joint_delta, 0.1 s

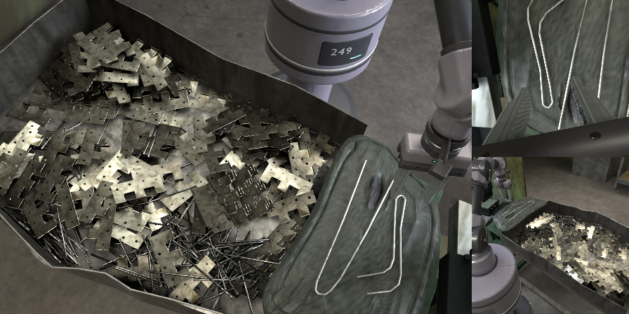R joints 7 52 60 -22 72 -3, 655 -90 259, 11 -5 -99, -41 -91 0, 51. Torso joints 14. Camera 953 -524 1042, -50 14 -86, 25 97 1

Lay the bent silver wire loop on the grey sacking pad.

done
